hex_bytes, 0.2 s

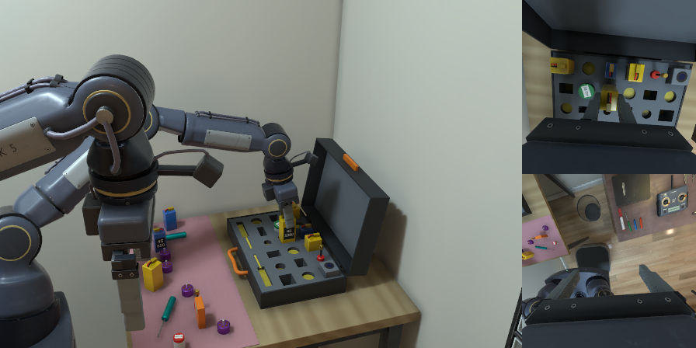R -138 414 505, 0 100 0, 12 0 -99, 110. L 68 764 1181, 17 98 5, 29 0 -96, 29. Base. Camera 1669, 0 47 88, 100 0 0

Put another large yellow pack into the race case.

8008008008008008000007E18048B2800800800D03800800800
